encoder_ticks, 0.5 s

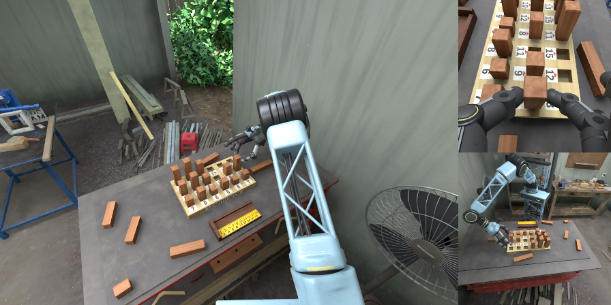R joints -10 56 -22 71 52 92 -55, 797 132 133, -34 62 -71, 86 50 2, 25, tips 0 -25 175, 30 95 176, 0 24 178, -30 95 176. Torso joints 492. Base. Camera 25 202 822, 76 -1 -65, -2 -100 0
1939,2688,1793,2853,2642,3093,1420,25,0,-25,175,30,95,176,0,24,178,-30,95,176,492,0,0,2048

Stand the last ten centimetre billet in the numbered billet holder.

1942,2697,1797,2854,2642,3085,1414,23,0,-26,175,30,96,176,0,24,178,-30,95,176,492,0,0,2048
